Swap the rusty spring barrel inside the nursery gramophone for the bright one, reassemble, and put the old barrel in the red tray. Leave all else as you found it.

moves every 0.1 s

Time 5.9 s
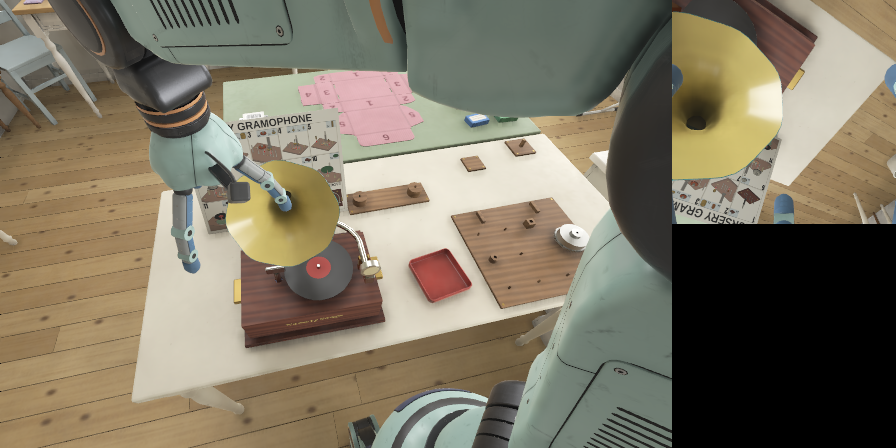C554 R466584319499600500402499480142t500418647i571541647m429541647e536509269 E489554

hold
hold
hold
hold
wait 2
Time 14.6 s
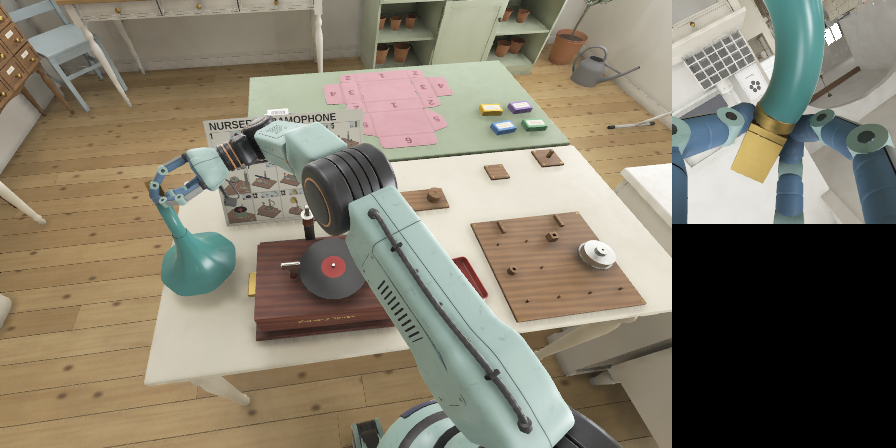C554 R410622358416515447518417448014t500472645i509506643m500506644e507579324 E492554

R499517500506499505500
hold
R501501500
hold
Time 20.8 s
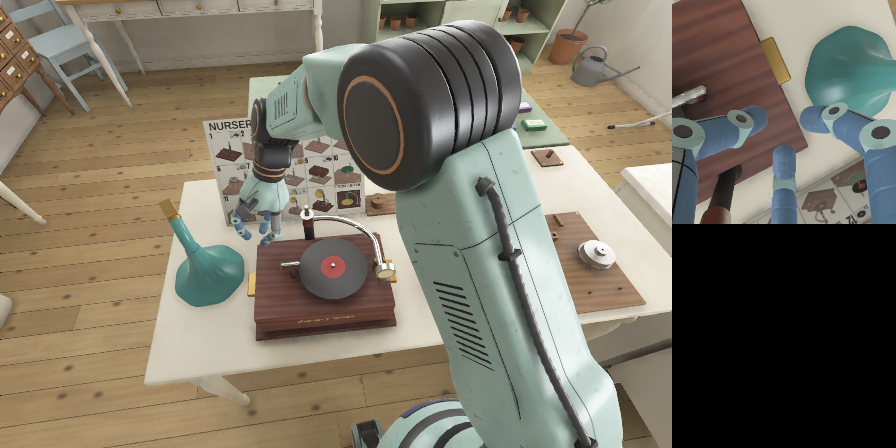C554 R462639347476594474436505576027t500478646i519511646m481511646e519534303 E492554

R528492488509532479500
R524490484511530483500
R520491480511527486500
R515497480508520490500
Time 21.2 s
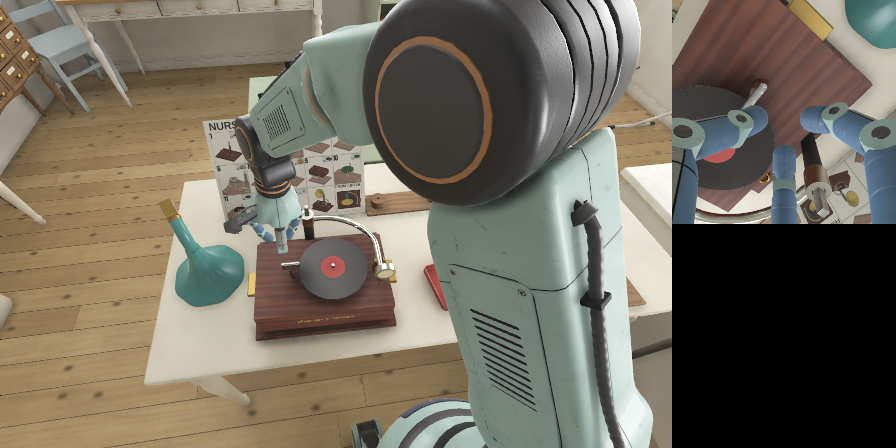C554 R474636341495600495477503597027t500478646i519511646m481511646e523523290 E492554

R511504484504513494500
R506505491502507497500
R502502497
hold
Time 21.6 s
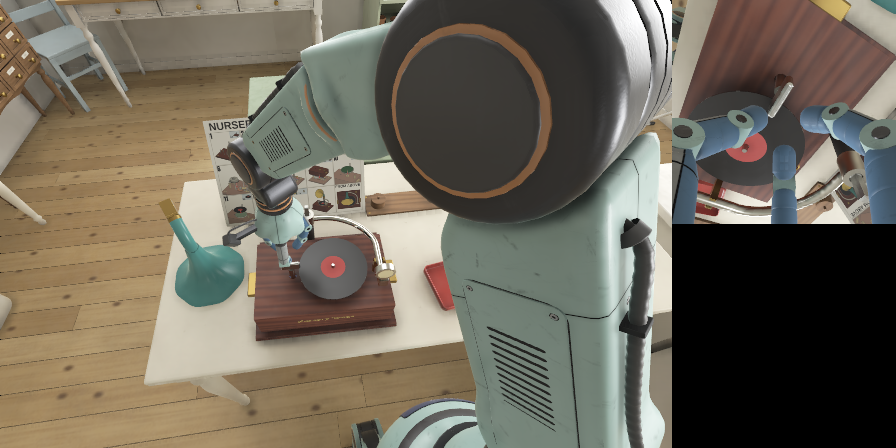C554 R477637336500600500490500599027t500478646i519511646m481511646e524520287 E492554

hold
R500508500
R500517499499499499500
R500524499
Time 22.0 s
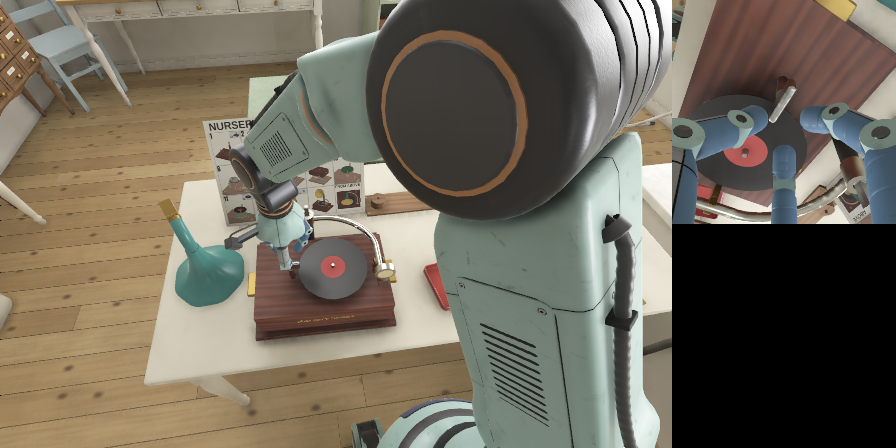C554 R477641336501600499489501599027t500478646i519511646m481511646e522522289 E492554

R500525499
R501522499
R500518499
R500509500
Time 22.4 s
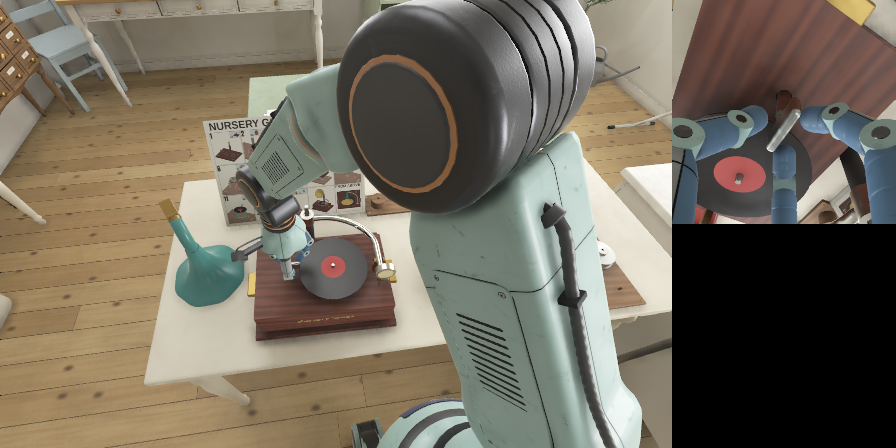C554 R477650336501600499489501599027t500478646i519511646m481511646e519526292 E492554

R500503500
hold
hold
Rt500505500i497498500m504498500
hold
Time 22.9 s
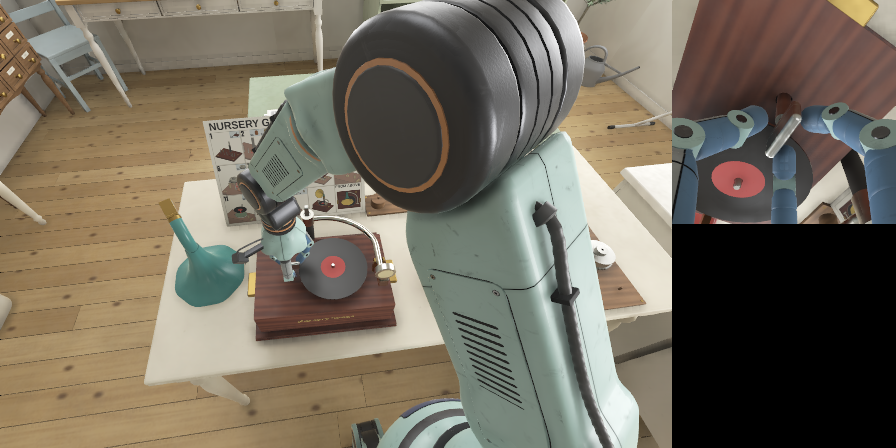C554 R477651336501600499489501599027t500478646i519511646m481511646e519526293 E492554

Ri496498500m504497500
Rt500505500i496498500m504497500
Ri496498500m504497500
Rt500504500i496498500m504498500
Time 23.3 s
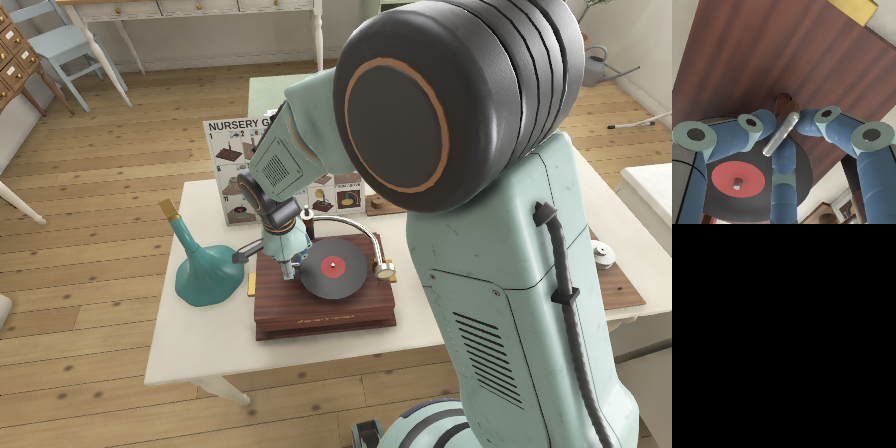C554 R477651336501600499489501599015t500485647i514509646m487508647e519526293 E492554

Rt500499500i496497500m505497500
Rt500499500i496497500m500500499
Ri496497500m499500500
Ri495497500
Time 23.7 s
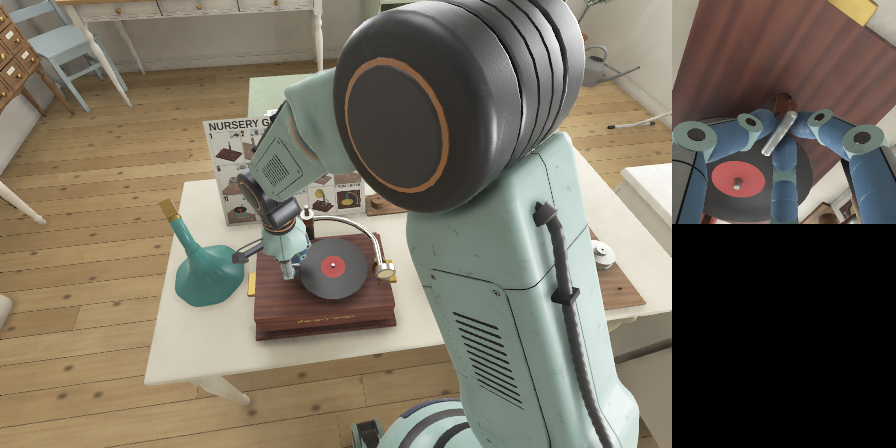C554 R477651336501600499489501599011t500484647i510506647m489507646e519526293 E492554

Rt500502499i499499499m501499499
Rt500510495i490494493m511493493
Rt500518491i482488486m520488487
Rt500522487i478485481m523486483
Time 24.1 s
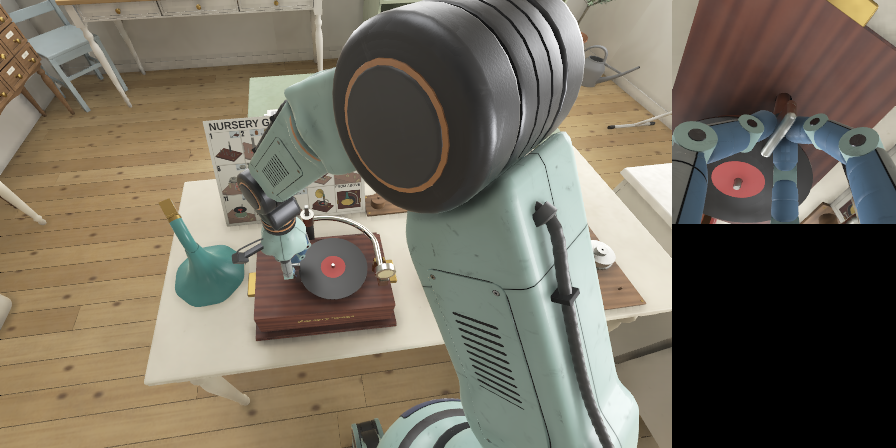C554 R477651336501600499489501599004t500486646i505505645m493505644e519526293 E492554

R500493500t500520488
R500482500i479486483
R501471500
R502463501
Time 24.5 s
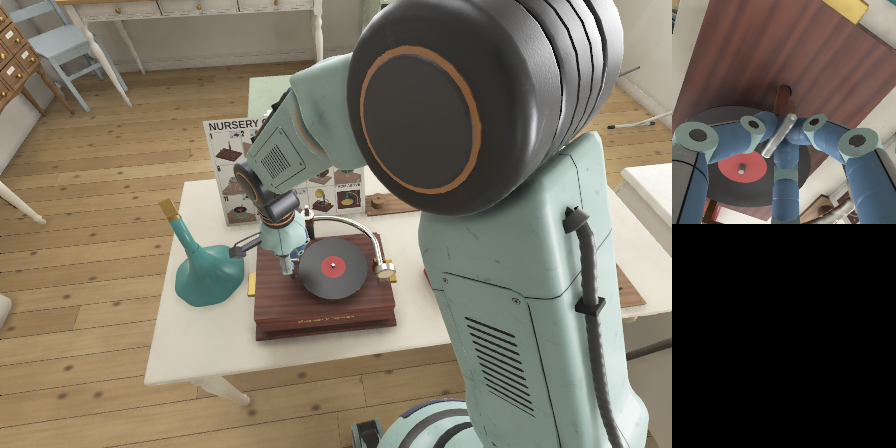C554 R477644336501600499489501599003t500487646i505505644m494505643e521523290 E492554

R510457503
R522453506
R537457509
R550469513500500500500
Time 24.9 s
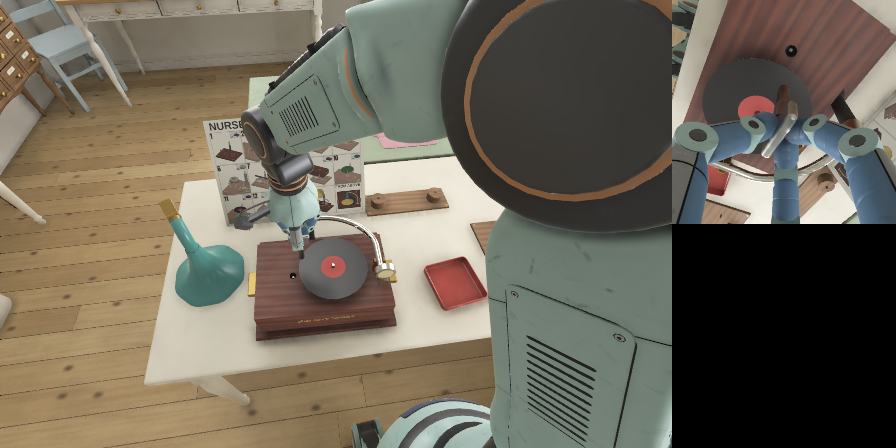C554 R487625338500600500489500599003t500487646i505505644m494505643e532515282 E492554

R558481515
R561491516
R561499516500499499500
R563505516
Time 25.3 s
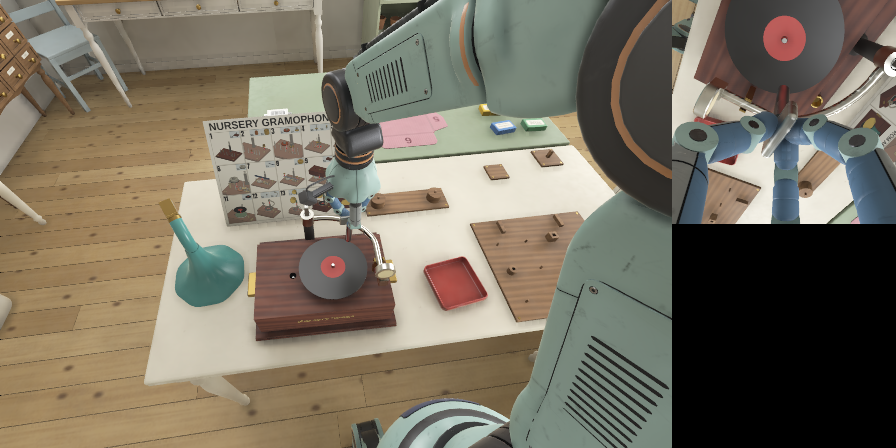C554 R512620345500600500488500599003t500487646i505505644m494505643e543511278 E492554

R562510516
R561513516
R562515516
R561517516
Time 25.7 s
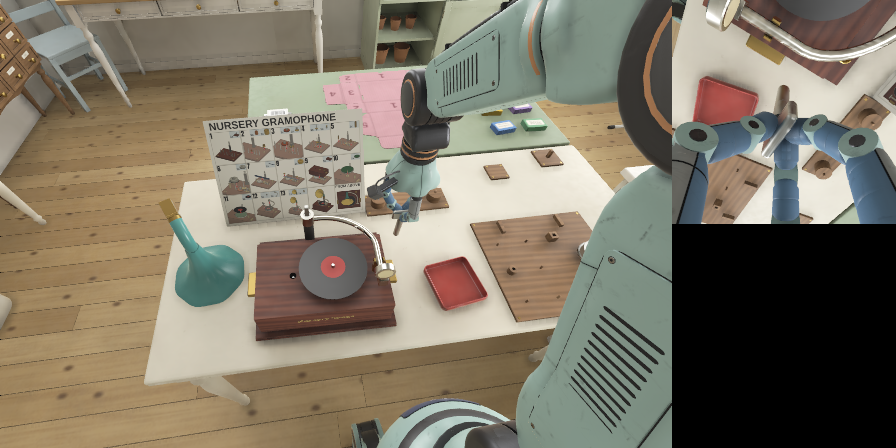C554 R539625352500600500488500599003t500487646i505505644m494505643e549512282 E492554

R561519516500499500500
R560521516
R559522516
R559523515
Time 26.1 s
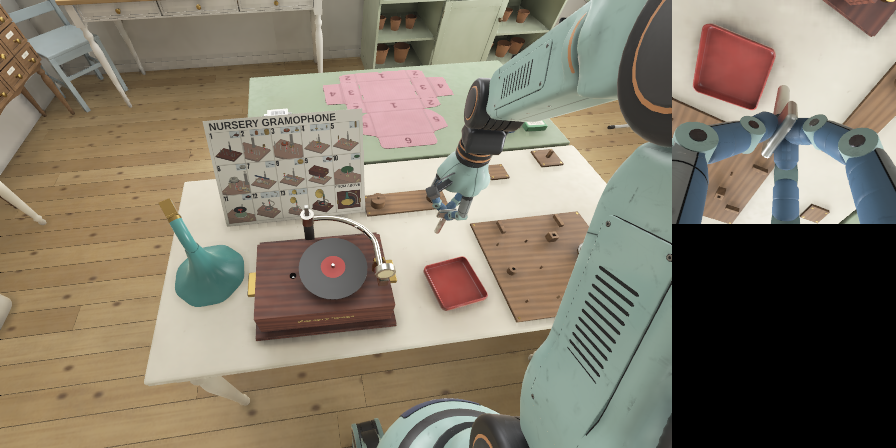C554 R565633359499600499487500599003t500487646i505505644m494505643e557517291 E492554

R558525515
R558526515
R558528515
R557529515
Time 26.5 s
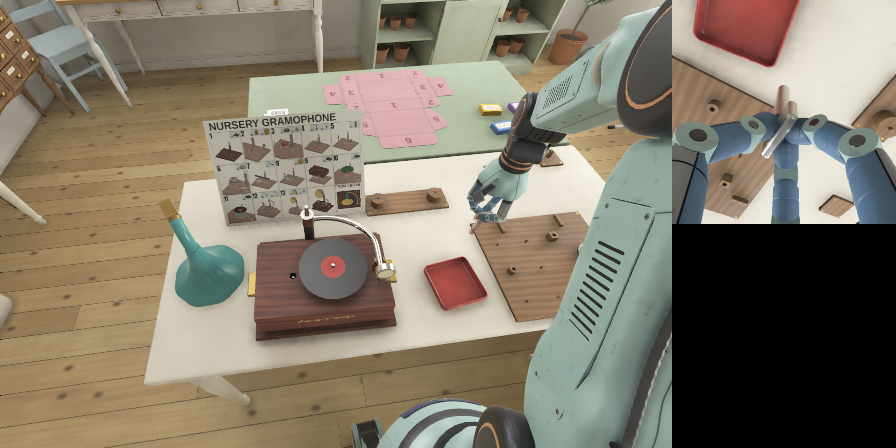C554 R590644365499600499487500599003t500487646i505505644m494505643e569526303 E492554

R555530515
R552531514
R543529511
R530525507
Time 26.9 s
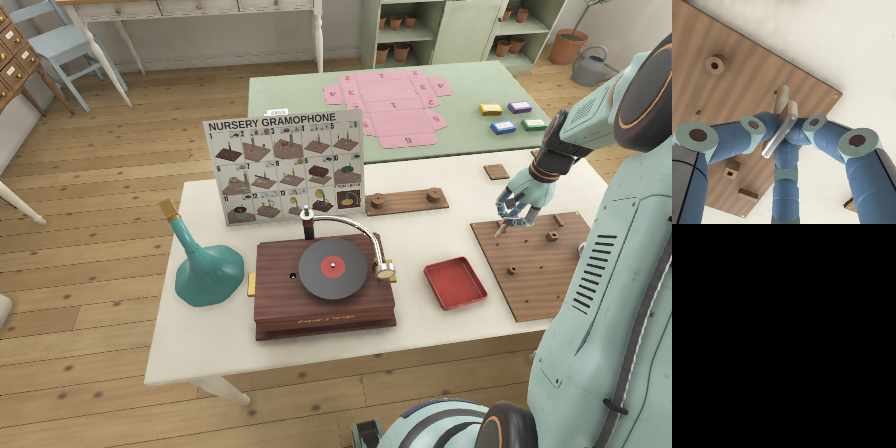C554 R612656371499600499487500599003t500487646i505505644m494505643e582539312 E492554

R517518504
R507509502
hold
hold
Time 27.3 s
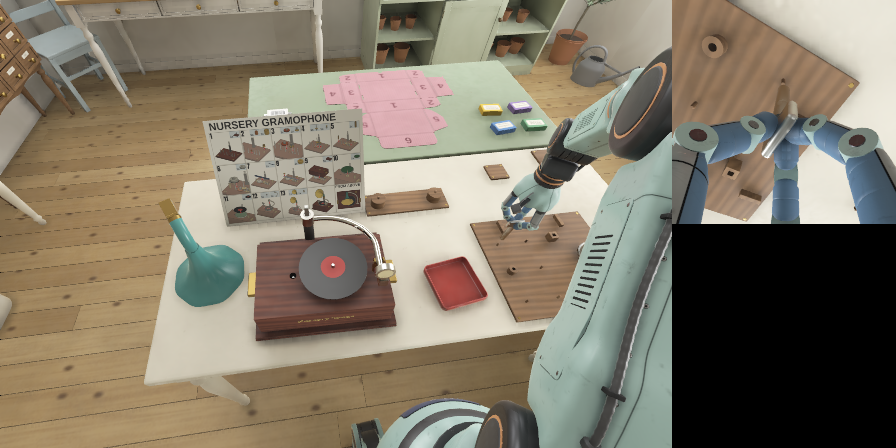C554 R617661373500600500487500599003t500487646i505505644m494505643e585543314 E492554

R500500500500499500500
R500500500
hold
R500501500
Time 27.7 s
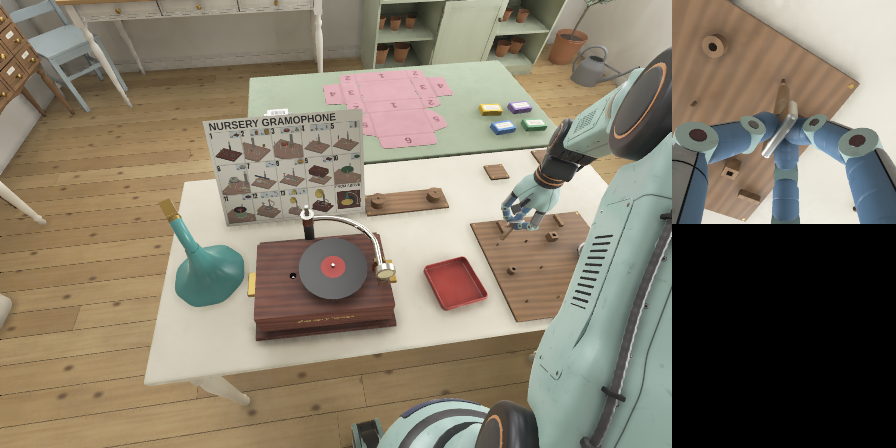C554 R617661373500600500486500599003t500487646i505505644m494505643e585543314 E492554

R500503500
R500505501499500499500
R500505501
R499505501499501499500
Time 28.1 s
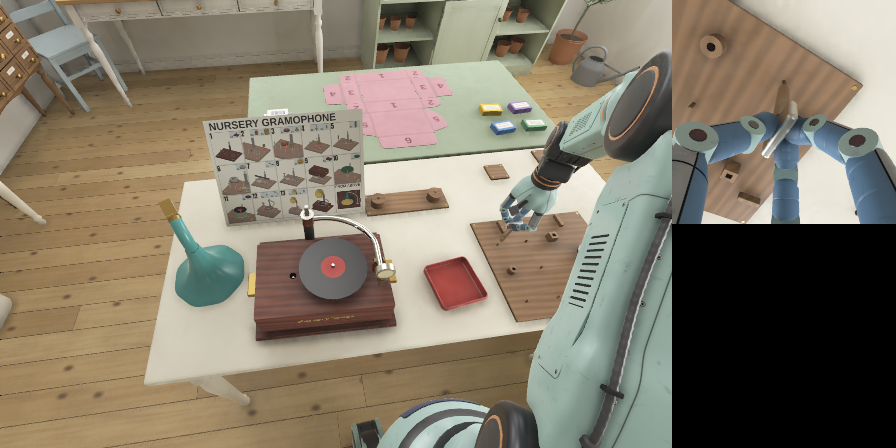C554 R617663373501600499486501599003t500487646i505505644m494505643e585544315 E492554

R499506501499501499500
R500506501499500499500
R501505501
R500505501499500500500
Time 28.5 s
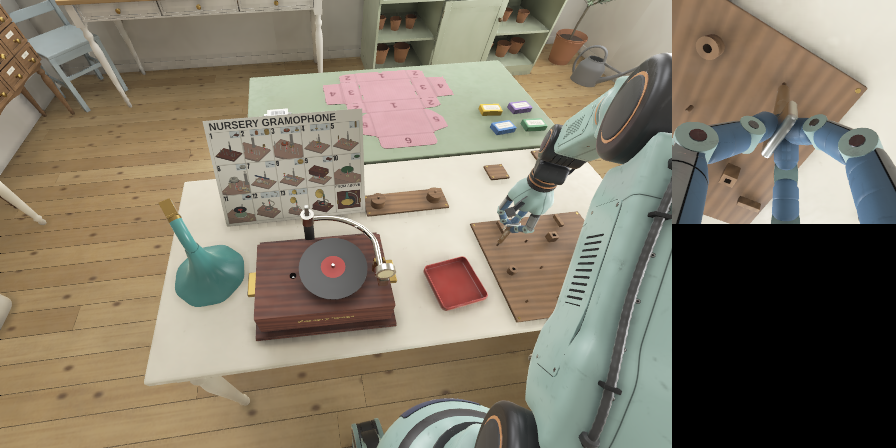C554 R617665373502600497487503599003t500487646i505505644m494505643e585546317 E492554

R500505501
R500505500
R500505500
R500505500
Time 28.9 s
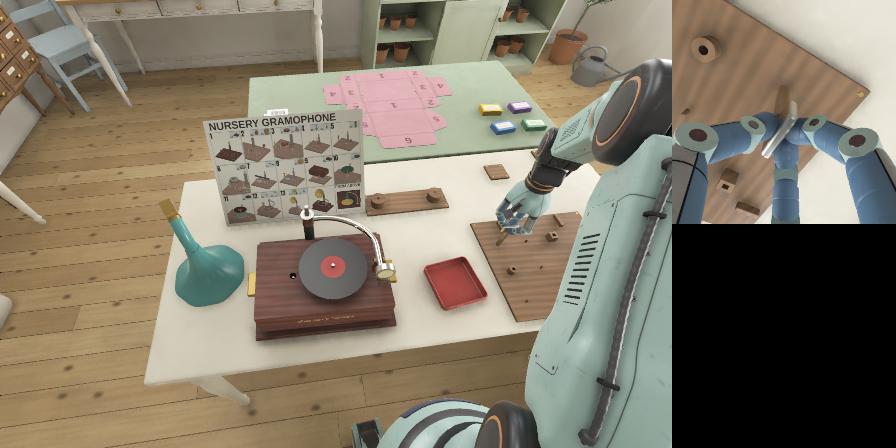C554 R617668373502600497487504599003t500487646i505505644m494505643e585548318 E492554

R500505500
R500505500
R500505500
R500504500
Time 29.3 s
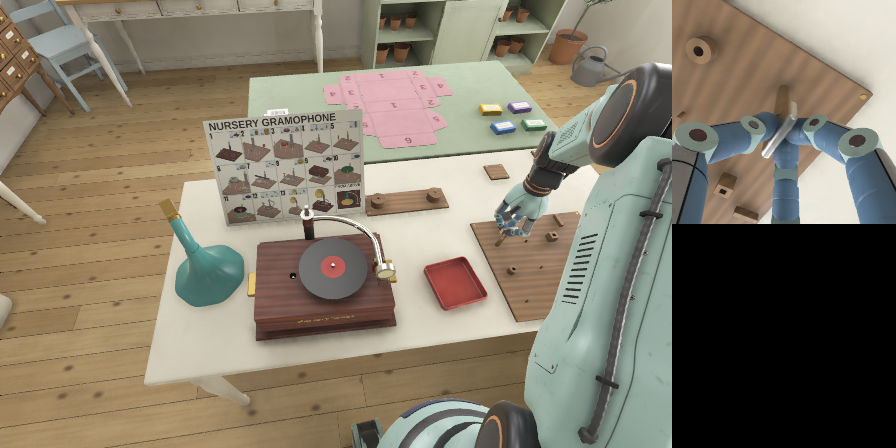C554 R617670374502600497487503599002t500487645i505505644m494505643e586549319 E492554

R500500500
Rt500519489
R500500500
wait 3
R500500499t500516491i483488487m516489488
Rt500506497i493495496m506496496
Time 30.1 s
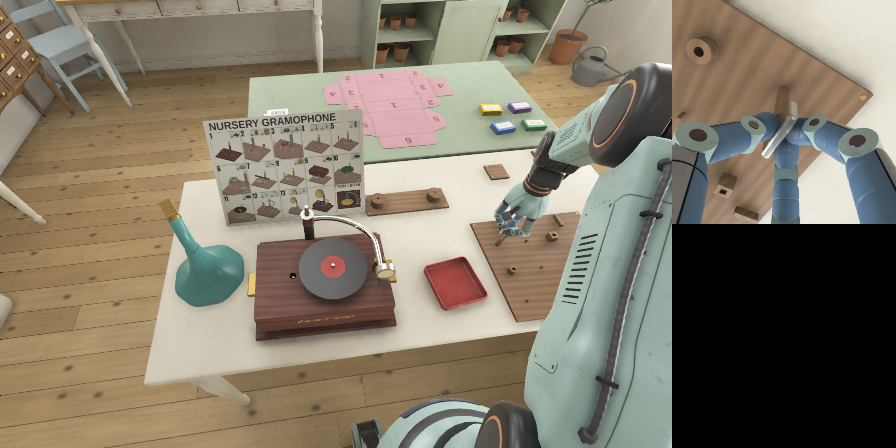C554 R617670373502600497487503599003t500487645i505505644m494505644e586549318 E492554

Rt500499500i501500500m499500500
R500498500t500497500i502501500m498501500
R500488500t500496500i504502500m496502500
R497477501t500484500i516508501m485508502
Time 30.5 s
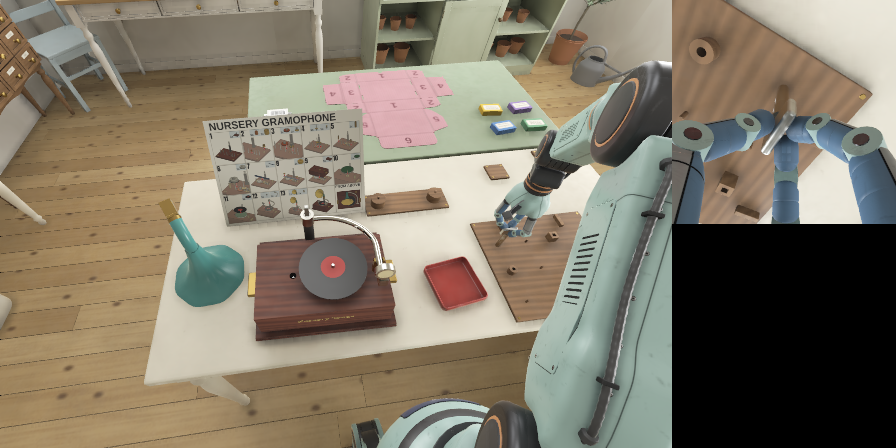C554 R617668373502600497487504599009t500483646i507507645m492507644e585548318 E492554

R483471506t500475500i524512501m477512502
R467472512t500482500i521511501m479510502
R455478517501500500500t500492500i514507501
R448484519
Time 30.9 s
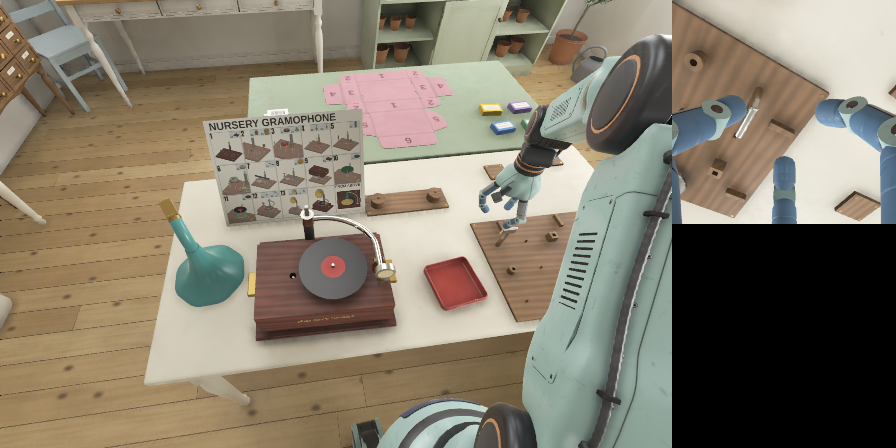C554 R604656378502600497487503599056t500462646i530518646m470518646e577541316 E492554

R446488519m497501500
R445491519501500501500
R445492520m499501500
R445493520
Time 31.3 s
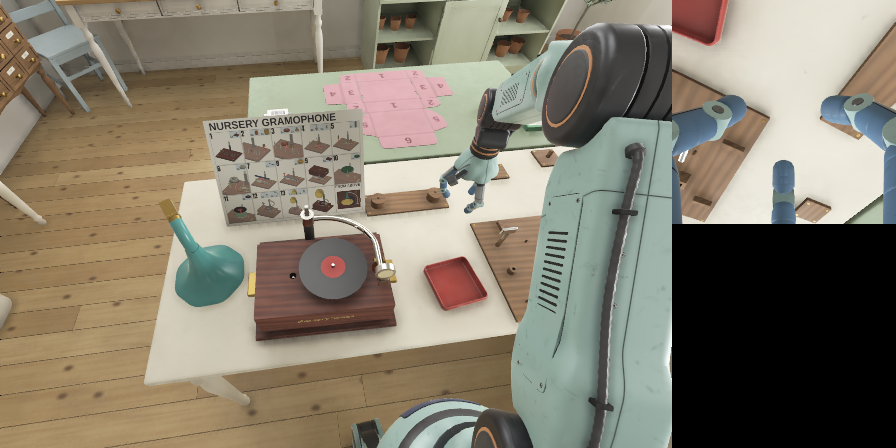C554 R580651386501600499487502599059t500462646i532519647m467519646e565539317 E492554

R445496519501500501500
R445498519
R447501519501499501500
R452504517
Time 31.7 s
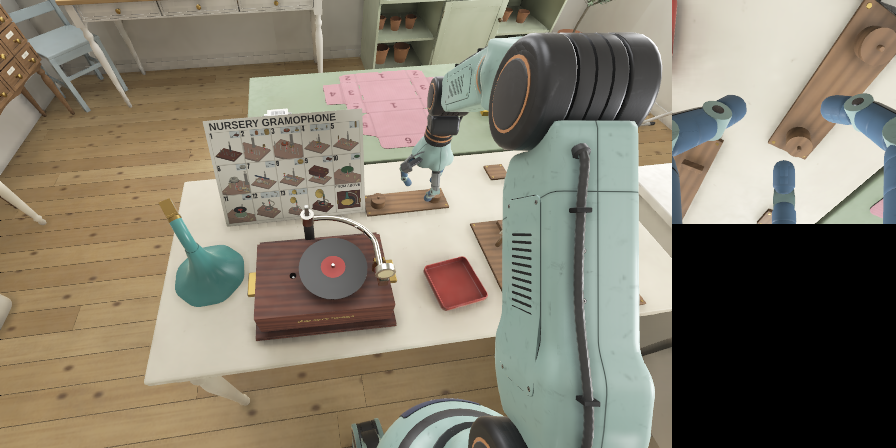C554 R556650394501600499486501599060t500462646i532519647m467519646e554543321 E492554

R464508513501500501500
R476510508
R489507504
hold
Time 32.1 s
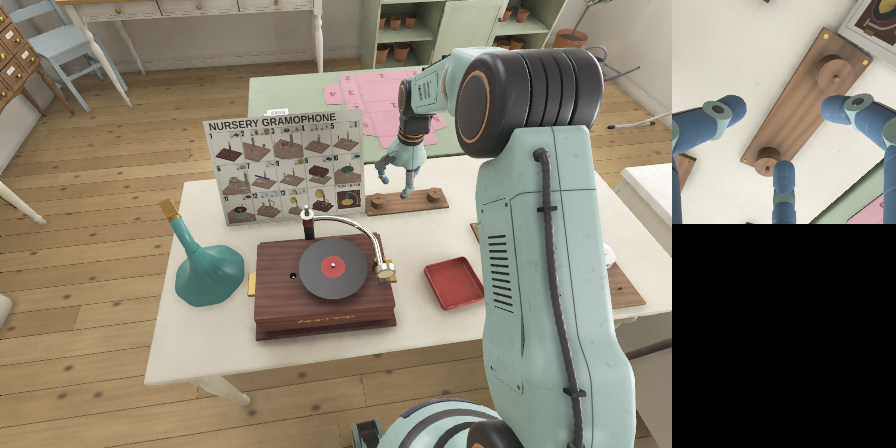C554 R545654398500600500486500599060t500462646i532519647m467519646e549547324 E492554

hold
hold
hold
Ri501500500
R500500500t500489502i510505502m490505502
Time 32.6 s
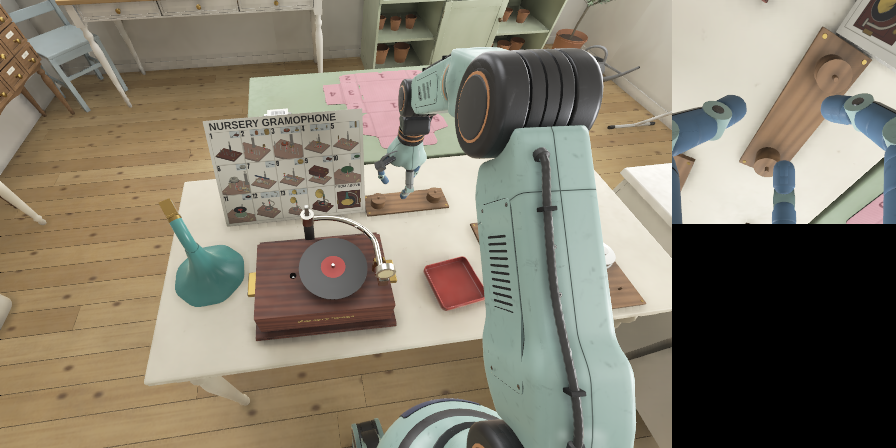C554 R545654398500600500486500599060t500462646i533519647m467519646e549547324 E492554

Rt500464500i531518500m469518500
Rt500443489i550529490m450529490
Rt500443480i552530481m449530481
Rt500463481i536520481m465520481
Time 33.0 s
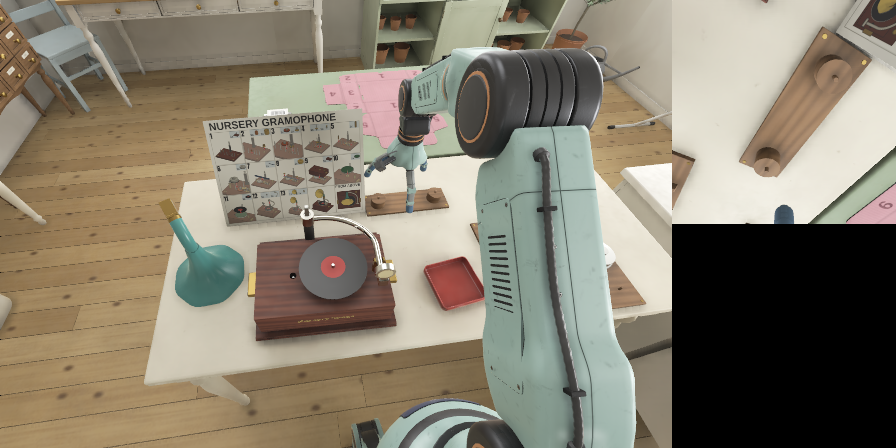C554 R545654398500600500486500599142t500401635i586550638m415549637e549547324 E492554

Rt500486490i517510487
Rt500492493
Rt500493494
Rt500498497m498501498
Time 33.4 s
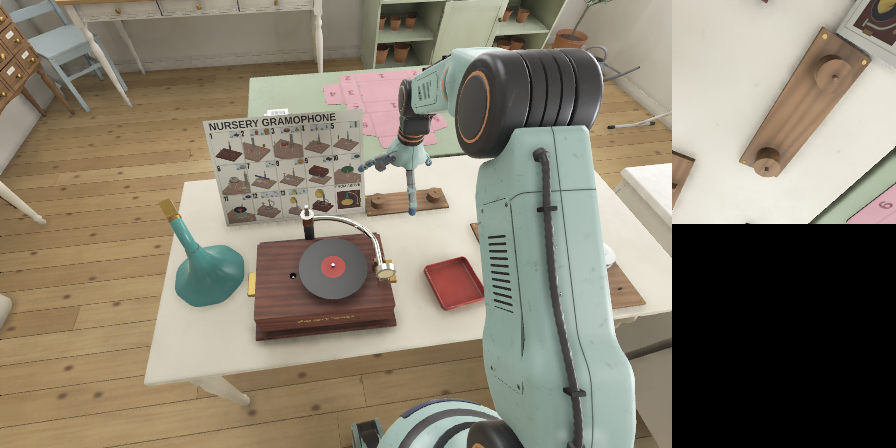C554 R545654398500600500486500599142t500390627i595555629m406554630e549547324 E492554

R499499499t500506504i494497504m506497504
R495490494500499500500t500513510i489493508m511494508
R490481486500497500500i489494508m511494509
R482474474500494500500t500508506i494496504m505497504
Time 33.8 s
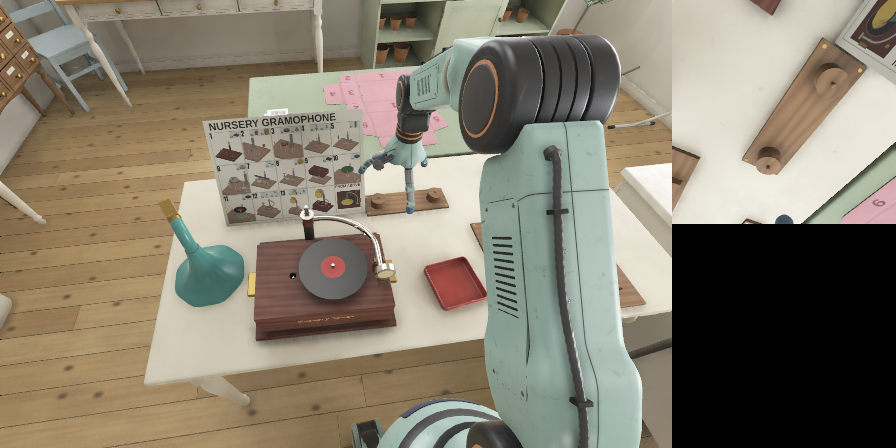C554 R542648394500600500483500599142t500402636i585549636m416549638e548543320 E492554

R474472465500492500500t500506504i492496505m508495505
R469472458499491500500t500503503i496498503m503498502
R467475455499490500500t500501500i497498502m505497503
R466478454499489500500t500509504i487492507m515491507
